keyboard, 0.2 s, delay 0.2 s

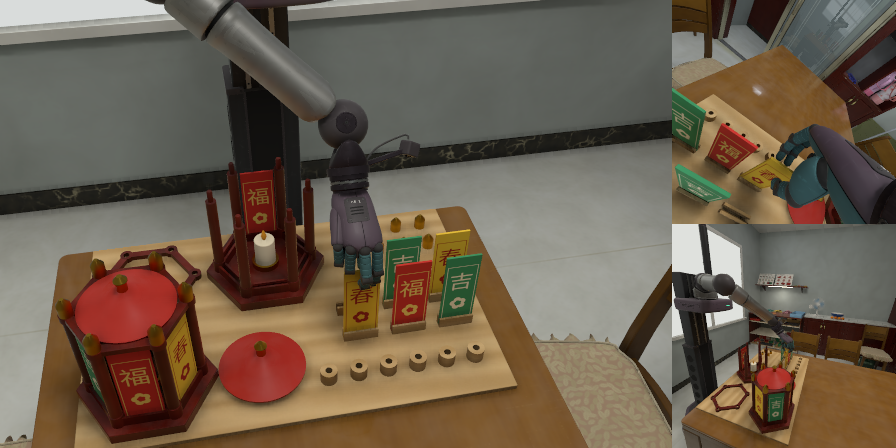R 47 802 811, 0 100 0, 19 0 -98, 24, tips 15 27 124, 23 66 125, 6 66 125, -10 40 66, -21 39 60. Base. Camera 1756, 0 65 76, 100 0 0

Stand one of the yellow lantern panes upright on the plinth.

> x18 thumb 1 5 -2 index 0 -2 -1 middle 0 -2 -1
